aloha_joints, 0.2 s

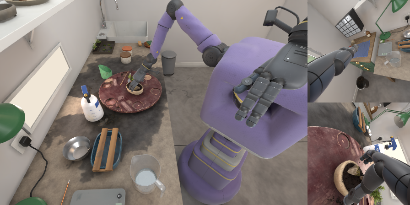R joints 10 124 -71 115 -58 -19 143, 269 -635 97, 3 -38 -93, 99 11 -1, 83, tips 17 -16 101, 26 101 99, 7 101 99. L joints 122 3 -60 75 70 -115 65, 477 -4 524, 0 0 -100, -100 0 0, 27, tips 52 -88 64, 26 -131 84, 7 -131 84. Torso joints 347. Camera 792 -12 740, -53 -47 -71, -68 74 1
[2.123, 0.044, -1.044, 1.303, 1.219, -2.004, 1.129, 0.33, 0.052, -0.088, 0.064, 0.026, -0.131, 0.084, 0.007, -0.131, 0.084, 0.175, 2.160, -1.238, 2.009, -1.004, -0.334, 2.489, 1.00, 0.017, -0.016, 0.101, 0.026, 0.101, 0.099, 0.007, 0.101, 0.099, 0.347]

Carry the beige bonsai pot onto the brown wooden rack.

[2.122, 0.044, -1.044, 1.302, 1.219, -2.004, 1.128, 0.33, 0.051, -0.088, 0.064, 0.026, -0.130, 0.083, 0.007, -0.130, 0.083, 0.172, 2.105, -1.244, 1.962, -1.009, -0.338, 2.475, 1.00, 0.017, -0.025, 0.096, 0.026, 0.105, 0.099, 0.007, 0.105, 0.099, 0.347]
